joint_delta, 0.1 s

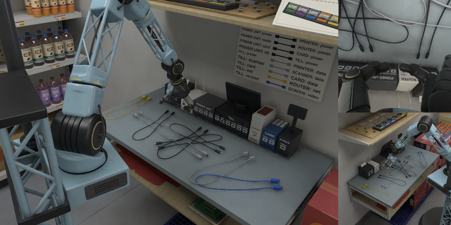R joints -44 34 -21 114 29 16 -106, 675 305 108, 32 11 -94, -31 95 0, 22, tips 0 -24 158, 30 125 157, 0 21 160, -30 125 157. Torso joints 537. Base. Camera -126 -818 851, 47 73 -49, 85 -53 2

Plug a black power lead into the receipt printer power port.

R509542515400490629503501t500500500i500500500m500501500r500500500 B500500500
